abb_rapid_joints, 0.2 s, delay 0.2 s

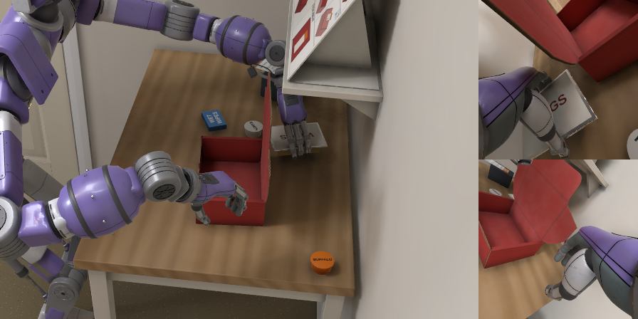R joints 52 64 -13 109 85 -61 -18, 519 -280 932, 16 14 -98, 75 63 21, 45, tips 15 17 124, 21 76 125, 4 77 125, -13 78 122. L joints 97 28 -67 56 -86 60 117, 662 130 825, 16 5 -99, -25 97 0, 96, tips 2 6 123, 21 -118 117, 3 -105 122, -16 -110 118. Torso joints 379. Base. Camera 612 -1300 1892, -4 78 -63, 99 9 4
T_ROB_R: MoveAbsJ [52.4,64.4,-12.8,109.2,84.7,-60.6,-17.9], vmax, fine, tool0;
T_ROB_R: g_MoveTo 44.9;
T_ROB_R: Set_thumb [14.7,16.9,124.3];
T_ROB_R: Set_index [21.2,76.3,125.4];
T_ROB_R: Set_middle [3.8,77.1,125.0];
T_ROB_R: Set_ring [-12.8,77.5,122.0];
T_ROB_L: MoveAbsJ [97.2,28.4,-66.7,55.8,-86.4,59.9,117.0], vmax, fine, tool0;
T_ROB_L: g_MoveTo 96.0;
T_ROB_L: Set_thumb [2.5,5.9,122.7];
T_ROB_L: Set_index [20.9,-117.7,116.9];
T_ROB_L: Set_middle [3.0,-105.2,122.1];
T_ROB_L: Set_ring [-16.1,-109.8,118.4];
Set_torso [379.4];
Set_base [0.0,0.0,0.0];

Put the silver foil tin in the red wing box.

T_ROB_R: MoveAbsJ [52.3,64.4,-12.7,109.3,84.7,-60.6,-17.8], vmax, fine, tool0;
T_ROB_R: g_MoveTo 44.7;
T_ROB_R: Set_thumb [14.8,16.4,124.3];
T_ROB_R: Set_index [20.5,76.1,125.3];
T_ROB_R: Set_middle [3.8,77.2,124.9];
T_ROB_L: MoveAbsJ [95.4,39.7,-63.9,63.2,-82.4,63.8,112.5], vmax, fine, tool0;
T_ROB_L: g_MoveTo 87.3;
T_ROB_L: Set_thumb [1.1,-5.2,124.5];
T_ROB_L: Set_index [20.9,-118.2,117.3];
T_ROB_L: Set_middle [3.3,-101.5,123.0];
T_ROB_L: Set_ring [-15.0,-101.8,120.4];
